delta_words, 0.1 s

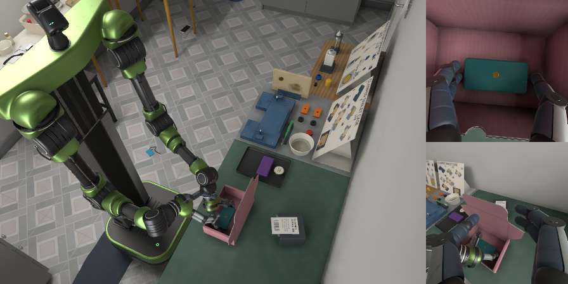R -85 1194 571, 92 37 10, 11 0 -99, 62, tips 0 -40 145, 12 39 147, -12 39 147. L -56 1497 662, 43 89 -16, -43 4 -90, 123, tips 0 71 146, 12 -69 147, -12 -70 147. Base. Camera 2323, -6 81 59, 100 7 0

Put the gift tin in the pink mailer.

R right 0 close 1t500500500i500500500m500500500 L left 2 up 18 close 1t500500500i500500500m500500500 B500500500
